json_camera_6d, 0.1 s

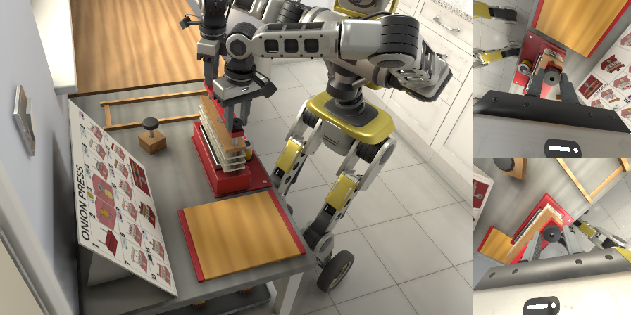R -69 -226 1083, -6 74 67, 27 -64 72, 41. L -1 -85 936, -6 74 67, -84 32 -43, 31. Base. Camera 801, 6 -74 -67
{"right": {"position": [-0.069, -0.226, 1.083], "rotation": [-0.961, -0.227, 0.159, 0.269, -0.637, 0.722], "gripper": 0.041}, "left": {"position": [-0.001, -0.085, 0.936], "rotation": [0.535, 0.593, -0.602, -0.843, 0.323, -0.430], "gripper": 0.031}, "base": [0.000, 0.000, 0.000]}

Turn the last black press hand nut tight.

{"right": {"position": [-0.070, -0.227, 1.083], "rotation": [-0.975, 0.099, -0.199, -0.213, -0.669, 0.712], "gripper": 0.046}, "left": {"position": [0.000, -0.085, 0.936], "rotation": [0.080, 0.675, -0.734, -0.995, 0.009, -0.101], "gripper": 0.026}, "base": [0.000, 0.000, 0.000]}
